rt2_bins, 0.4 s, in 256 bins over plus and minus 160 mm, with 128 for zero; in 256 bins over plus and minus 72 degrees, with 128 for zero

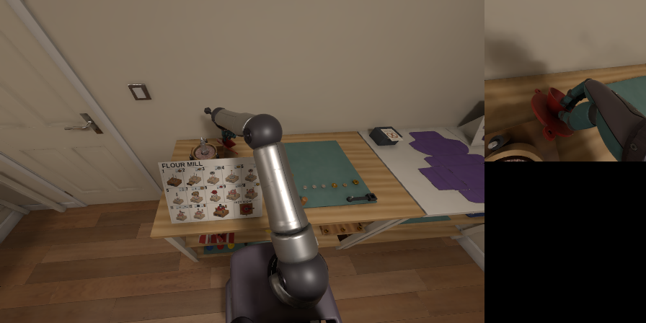R 735 189 127, 0 25 -97, 74 -65 -17, 0, tips 15 41 123, 23 54 125, 6 53 125, -10 42 56, -22 41 51. Base. Camera 21 149 758, 65 -5 -76, -8 -100 0

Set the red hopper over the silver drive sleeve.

0 132 123 143 128 128 128 255 128 128 128 128 128 128 128 128 128 128 128 128 128 128 128 128 128 128
